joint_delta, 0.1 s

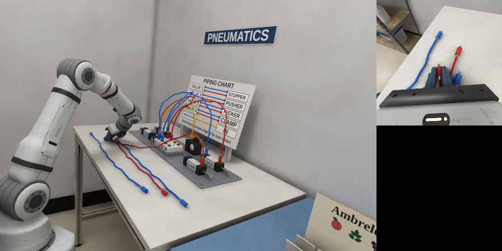R joints 0 24 101 54 62 66, 598 162 837, 8 72 -69, 99 -10 1, 13. Torso joints 253. Base. Camera -343 -658 1240, 90 37 -24, 40 -91 11

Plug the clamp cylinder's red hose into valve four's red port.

R501495496496506507487 B500500500
